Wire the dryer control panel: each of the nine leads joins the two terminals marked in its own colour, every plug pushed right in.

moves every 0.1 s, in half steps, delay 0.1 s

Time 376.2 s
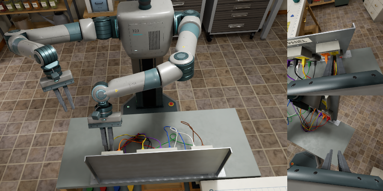C550 R404696398512595471407500462022e337651474 L453709349502583444400501497011e532650414

hold
hold
hold
hold
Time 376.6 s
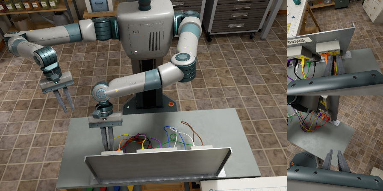C550 R404696397512595471407500462022e337651474 L453709349502582442400500497011e533649414

L502496507500500500511
hold
hold
hold
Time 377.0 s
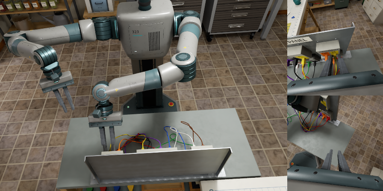C550 R404696398512595471407500462022e337651474 L453709350502582442400500497022e533649414

L503496503
L502482515
L503464530
L505446552
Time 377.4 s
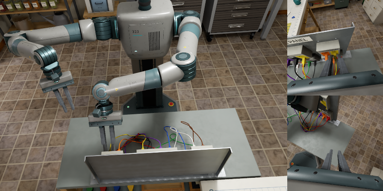C550 R404696398512595471407500462022e337651474 L453708351502582442400500497022e534648414

L509440572
L516448591498500499500
L524464604496500499500e529464503
L530480612e527470502
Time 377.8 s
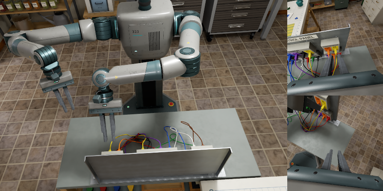C550 R404696398512595471407500462022e337651474 L454698363502581441400500497022e539641414

L533488617496500501500e527474502
L533490617e520480502
L530490612496498499500e511480504
L526486598
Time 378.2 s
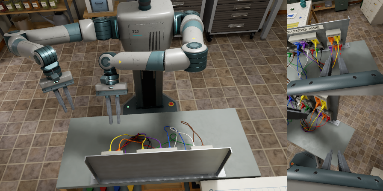C550 R404696398512595471407500462022e337651474 L459696383501579439400499497022e543636415

L521484580
L513488552
hold
hold
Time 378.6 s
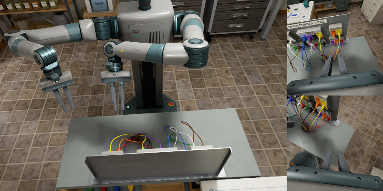C550 R404696398512595471407500462022e337651474 L463694396502579438400500496022e543634416

hold
hold
hold
hold
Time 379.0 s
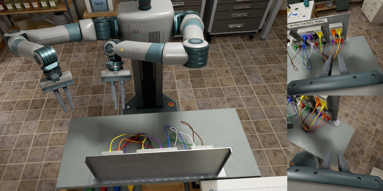C550 R404696398512595471407500462022e337651474 L463694396503579439400500496022e543634416

hold
hold
hold
hold
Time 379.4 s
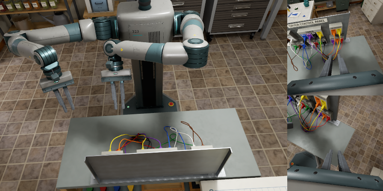C550 R404696398512595471407500462022e337651474 L463694396503579439400500496022e543634416

hold
hold
hold
hold
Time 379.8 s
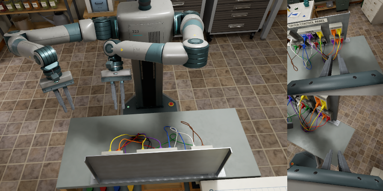C550 R404696398512595471407500462022e337651474 L463694396503579439400500496022e543634416

done
